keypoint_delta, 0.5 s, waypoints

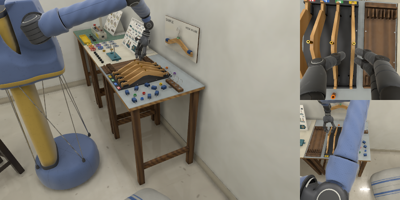R -110 707 1755, -31 94 -12, -41 -2 91, 26, tips 0 -25 176, 15 23 178, -15 23 178. Base. Camera 1651, -2 54 84, 100 4 0

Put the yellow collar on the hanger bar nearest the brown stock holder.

R577501320531510522559512529t500500500i500500500m500500500 B500500500
